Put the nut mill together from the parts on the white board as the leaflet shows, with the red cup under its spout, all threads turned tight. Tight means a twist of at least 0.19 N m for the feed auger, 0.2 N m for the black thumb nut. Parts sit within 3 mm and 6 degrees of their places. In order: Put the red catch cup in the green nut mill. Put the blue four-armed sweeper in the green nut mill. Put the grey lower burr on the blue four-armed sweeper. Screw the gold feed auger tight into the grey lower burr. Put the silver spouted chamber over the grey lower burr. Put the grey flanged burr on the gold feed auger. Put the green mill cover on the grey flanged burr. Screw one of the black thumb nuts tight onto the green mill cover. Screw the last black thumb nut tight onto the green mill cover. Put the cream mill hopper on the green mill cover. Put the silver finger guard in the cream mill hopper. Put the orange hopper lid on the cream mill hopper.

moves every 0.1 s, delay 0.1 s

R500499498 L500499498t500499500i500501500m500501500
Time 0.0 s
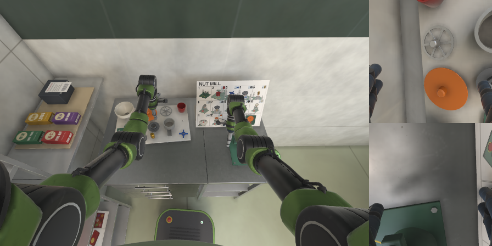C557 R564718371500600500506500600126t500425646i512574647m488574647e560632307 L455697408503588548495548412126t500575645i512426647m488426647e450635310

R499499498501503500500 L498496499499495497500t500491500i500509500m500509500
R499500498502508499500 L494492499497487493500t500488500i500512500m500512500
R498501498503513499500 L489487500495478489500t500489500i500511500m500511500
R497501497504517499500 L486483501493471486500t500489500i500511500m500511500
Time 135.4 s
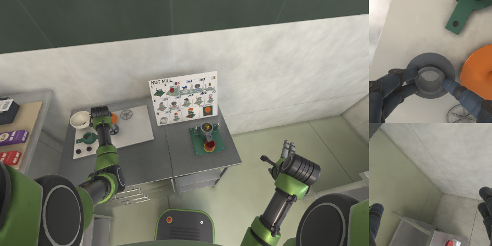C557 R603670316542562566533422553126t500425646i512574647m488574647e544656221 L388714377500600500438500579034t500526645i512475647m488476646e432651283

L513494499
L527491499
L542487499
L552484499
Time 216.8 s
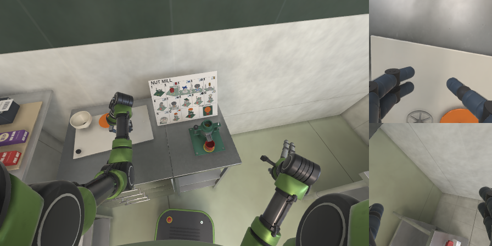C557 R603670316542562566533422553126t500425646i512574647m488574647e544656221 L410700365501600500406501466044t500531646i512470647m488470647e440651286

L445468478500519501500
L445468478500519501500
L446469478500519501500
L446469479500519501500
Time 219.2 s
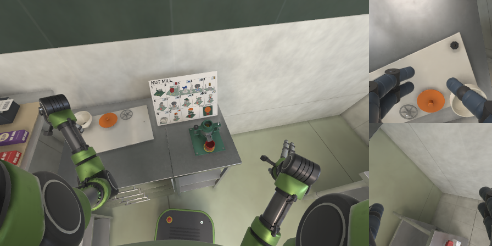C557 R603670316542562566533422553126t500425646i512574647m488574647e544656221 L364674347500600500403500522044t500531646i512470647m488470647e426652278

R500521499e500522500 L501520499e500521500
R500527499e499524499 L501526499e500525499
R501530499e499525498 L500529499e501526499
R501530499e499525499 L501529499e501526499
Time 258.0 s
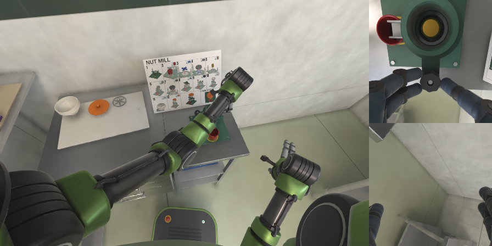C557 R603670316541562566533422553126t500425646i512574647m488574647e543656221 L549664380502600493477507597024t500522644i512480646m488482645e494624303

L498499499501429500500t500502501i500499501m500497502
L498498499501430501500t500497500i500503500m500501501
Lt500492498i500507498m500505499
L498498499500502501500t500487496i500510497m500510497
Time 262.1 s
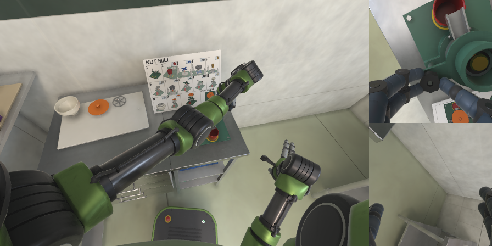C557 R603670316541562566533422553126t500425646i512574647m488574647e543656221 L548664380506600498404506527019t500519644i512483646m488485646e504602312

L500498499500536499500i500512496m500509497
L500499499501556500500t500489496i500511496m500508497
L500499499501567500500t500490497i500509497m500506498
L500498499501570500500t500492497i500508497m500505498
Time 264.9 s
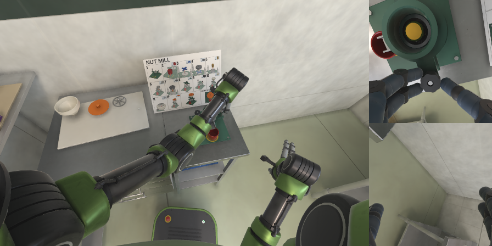C557 R603670316541562566533422553126t500425646i512574647m488574647e543656221 L549664380500600493509507599023t500522644i512481646m488482645e493626302

L498499500501429500500t500500501m500497501
L498498499501429501500t500501501i500499501m500499501
L498498498501430501500t500494499i500505499m500505499
Lt500486495i500512497m500512497
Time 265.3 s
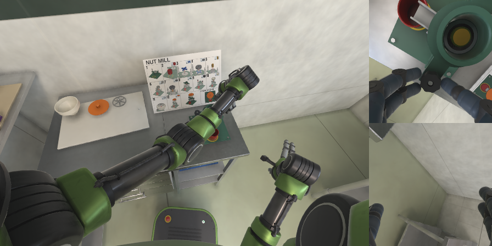C557 R603670316541562566533422553126t500425646i512574647m488574647e543656221 L549664380505600495430507571026t500523645i512479646m488480646e500615306

L498498499500502501500t500500501i500500501m500499500
L499499499500543500500t500493498i500503499m500503499
L499499498500564500500t500486495i500510497m500509497
L499499499501570500500t500480491i500514494m500513495
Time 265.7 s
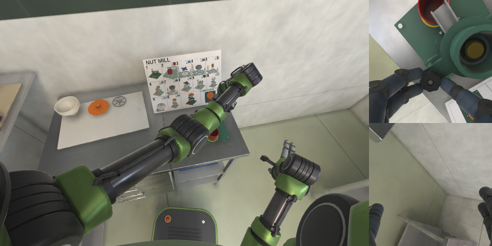C557 R603670316541562566533422553126t500425646i512574647m488574647e543656221 L549664380505600496420507559022t500521645i512482646m488483645e501612308

L499499499501571500500t500483492m500510496
L500498499501571500500t500492497i500506498m500505499
L500498499501570499500t500501500i500499500m500499500
L499498500501544499500t500502500i500498500m500498500
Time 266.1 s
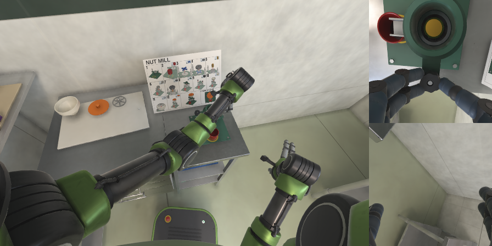C557 R603670316541562566533422553126t500425646i512574647m488574647e543656221 L549664380500600493493507600018t500519644i512483645m488486644e494625302

L498498500501498499500t500503501i500498500m500497500
L498498500501458499500i500499500
L499499500500437499500
L499499499501431500500
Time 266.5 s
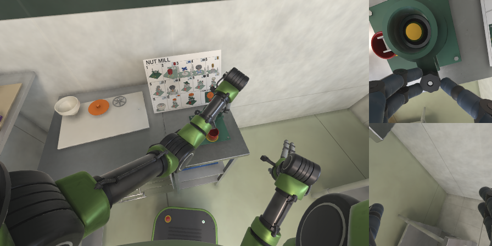C557 R603670316541562566533422553126t500425646i512574647m488574647e543656221 L549664380499600493509507599024t500522644i512481646m488483645e493626302

L498499499501429500500
L498498499501429500500t500497501i500502501m500500502
L498498499500430500500
L498498499500456501500t500497500i500501500m500500501
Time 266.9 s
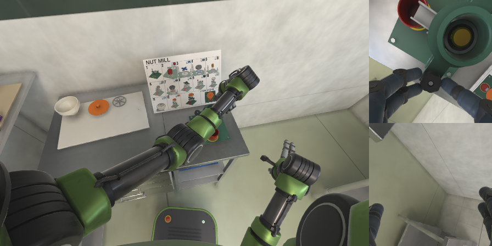C557 R603670316541562566533422553126t500425646i512574647m488574647e543656221 L549664380505600496430507571025t500523645i512480646m488482645e500616306

L498498499500502501500t500489495i500507497m500506497
L499499498500543501500t500483492i500512495m500511495
L499499498500564500500t500489495i500509497m500507497
L500498499501570500500t500487496i500511497m500508498
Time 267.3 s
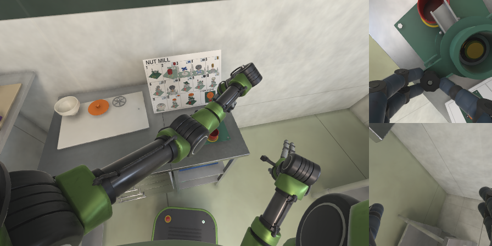C557 R603670316541562566533422553126t500425646i512574647m488574647e543656221 L548664380505600496419507559018t500519644i512482646m488485645e501612308

L500498499501571500500t500484494i500513496m500510497
L500498499501571500500t500492497i500506498m500505498
L499498499501572499500t500500499i500499500m500499500
L499498499502546499500t500501500i500498500m500498500
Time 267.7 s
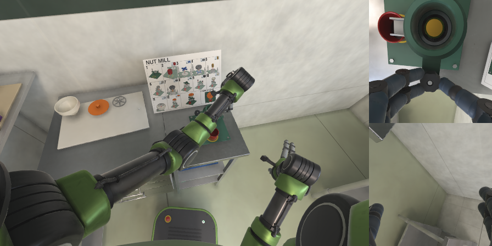C557 R603670316541562566533422553126t500425646i512574647m488574647e543656221 L549664380500600493492507599017t500519644i512483646m488486645e494624302

L498498500502499499500t500501500i500498500m500497500
L498498500501458499500
L498498500500437499500
L499499500501431499500
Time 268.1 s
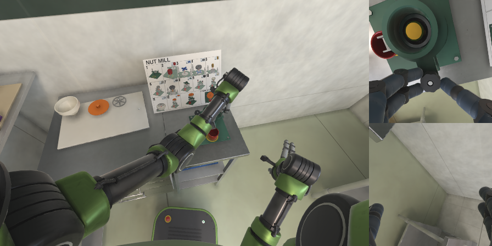C557 R603670316541562566533422553126t500425646i512574647m488574647e543656221 L549664380499600493508507599022t500521644i512481646m488483645e493626302

L498499500501430500500
L498499499501430501500t500503501i500503501m500501502
L498498498500430501500
L498497498500443501500i500504500m500502501
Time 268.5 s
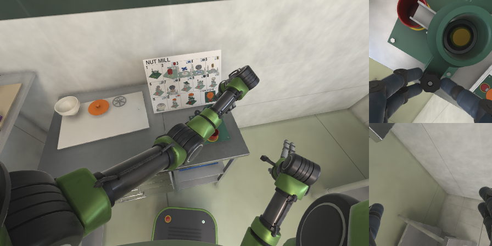C557 R603670316541562566533422553126t500425646i512574647m488574647e543656221 L549664380505600495430507571023t500522644i512481646m488483645e500615306

L497497499500466501500i500505500m500505500
L498499498500486500500i500501500m500505500
Lm500501500
Lt500491497i500507497m500506497
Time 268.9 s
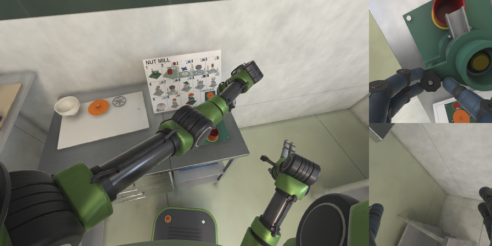C557 R603670316541562566533422553126t500425646i512574647m488574647e543656221 L548664380506600498404506527024t500525645i512484647m488485647e504602311

L498499499t500483494i500513494m500512494
Lt500479492i500517493m500517493
Lt500482493
L498498499500511500500t500484494m500515494
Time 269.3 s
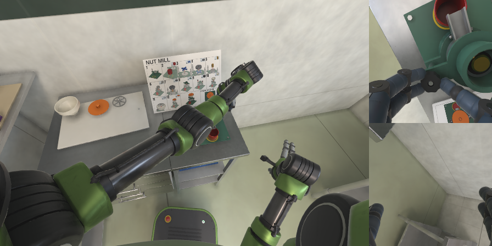C557 R603670316541562566533422553126t500425646i512574647m488574647e543656221 L548664380506600498404506527017t500520644i512486646m488486646e504602312

L499498499500529500500t500483493i500517493m500516493
L499498499501546500500
L499498500501554500500
L499498500501556500500
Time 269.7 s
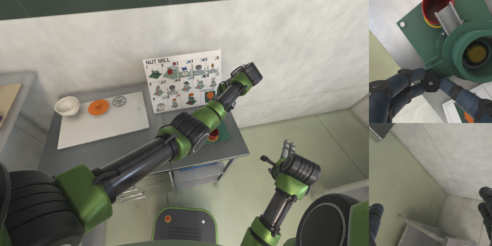C557 R603670316541562566533422553126t500425646i512574647m488574647e543656221 L549664380506600496415507553017t500520644i512486646m488487646e502610309

L499498500501556500500
L499498500501556500500
L499498500501557500500
L499498500501557500500
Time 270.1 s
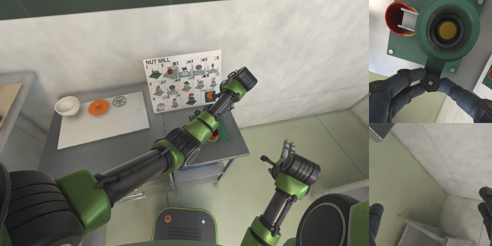C557 R603670316541562566533422553126t500425646i512574647m488574647e543656221 L549664380502600494468506595017t500520644i512485646m488487646e496622303

L498498500501557500500i500520492m500513495
L497498501501546499500
L496498501500528499500t500484494i500524490m500509496
hold
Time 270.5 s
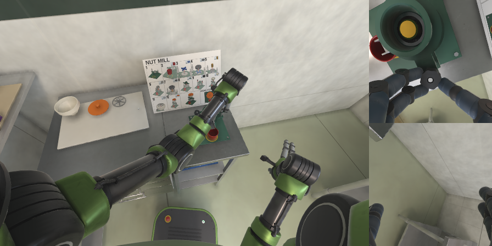C557 R603670316541562566533422553126t500425646i512574647m488574647e543656222 L549664380498600495534506594016t500519643i512482647m488491645e490628302

hold
L496498502500501500500i500525489m500507497
hold
hold
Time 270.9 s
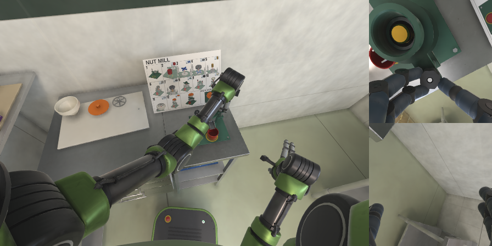C557 R603670316541562566533422553126t500425646i512574647m488574647e543656222 L549664380498600495543506590015t500518643i512481648m488491645e490628302

L497499500500499500500t500492497i500514495m500504498
L499499499500498500500t500501500i500501500m500500499
Lt500502500i500499500m500499500
Lt500503500i500498500m500497500
L498499499t500504500i500498499m500496500
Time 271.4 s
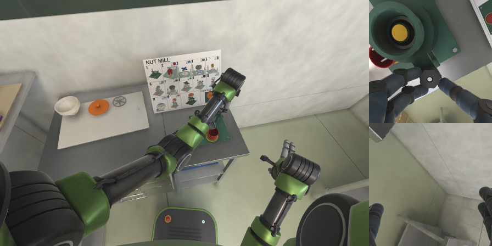C557 R603670316541562566533422553126t500425646i512574647m488574647e543656221 L550664380498600495542505590018t500520643i512479648m488490645e490628302

Lt500506501i500494499m500489500
Li500495499m500485501
Lt500502502i500497499m500486501
Li500500499m500493501
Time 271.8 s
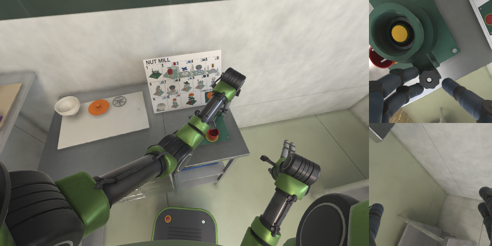C557 R603670316541562566533422553126t500425646i512574647m488574647e543656221 L550664380498600495542505591030t500525644i512474647m488481646e490628302

Lt500500501m500498501
Li500501500
L499500498m500501500
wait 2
Lt500501500
L499500499
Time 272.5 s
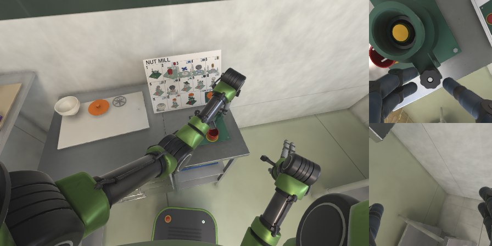C557 R603670316541562566533422553126t500425646i512574647m488574647e543656221 L550664379498600495542506591034t500526645i512474647m488475647e490628301

hold
hold
L498495499500501500500
L498489499500502500500
L499483499
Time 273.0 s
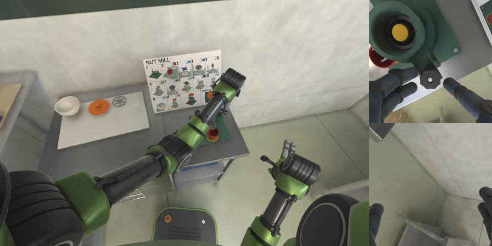C557 R603670316541562566533422553126t500425646i512574647m488574647e543656221 L550664379497600495542506590035t500526645i512474647m488475647e490628301

L497478499500500500500t500505500i500496500m500495500
L488474500500496500500t500513500i500487500m500487500
L476472501500492500500t500521500i500479500m500479500
L460475503501489500500t500525500i500474500m500474500
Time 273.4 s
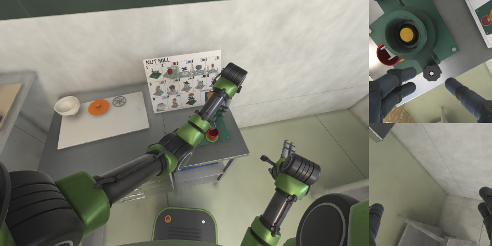C557 R603670316541562566533422553126t500425646i512574647m488574647e543656221 L549657379498600495542506591043t500531645i512471647m488471647e491627303

L447480504501488501500t500526500i500473500m500473500
L438488504501488501500t500527500i500472500m500472500
L434494504500488501500t500520500i500479500m500479500
L432499503500488501500i500487499m500487499
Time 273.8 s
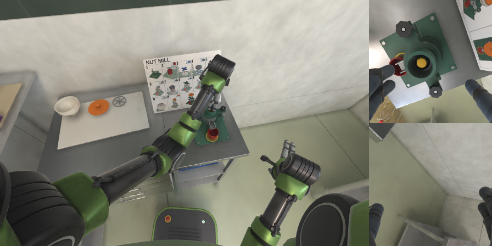C557 R603670316541562566533422553126t500425646i512574647m488574647e543656221 L532650381498600496529505596106t500562646i512439648m488439648e484631303

L432501504500487501500t500506499
L432503503501487501500
L432504503501487501500
L432504503501487501500
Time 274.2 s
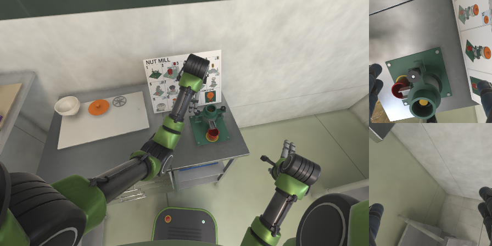C557 R603670316541562566533422553126t500425646i512574647m488574647e543656221 L508650382498600496513504599126t500575645i512426647m488426647e473638301

L432504503500487500500
L432504504500487500500
L432505504500486501500
L432504503501486501500
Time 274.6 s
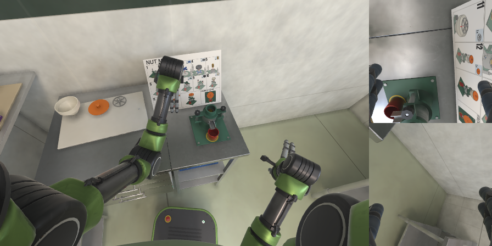C557 R603670316541562566533422553126t500425646i512574647m488574647e543656221 L484652384499600497497503600126t500575645i512426647m488426647e463642299

L432504503501486501500
L433504503501487501500
L433505503501487501500
L433504503501487501500
